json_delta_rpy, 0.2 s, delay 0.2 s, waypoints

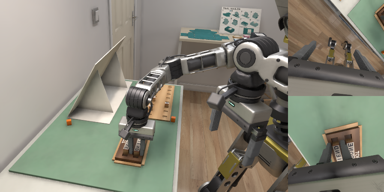R 530 -95 41, 0 0 -100, 87 -50 0, 26. L 381 135 237, 0 0 -100, 0 -100 0, 110. Base. Camera 703 431 570, -30 -82 -49, -95 32 3

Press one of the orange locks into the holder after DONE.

{"right": {"position": {"x": -0.4, "y": -0.4, "z": 9.8}, "rotation": {"roll": -0.1, "pitch": -0.1, "yaw": 0.2}, "grip": 0.26}, "left": {"position": {"x": -0.8, "y": 0.8, "z": 0.7}}, "base": {"forward": -0.1, "left": 0.0, "turn_left": 0.0}}
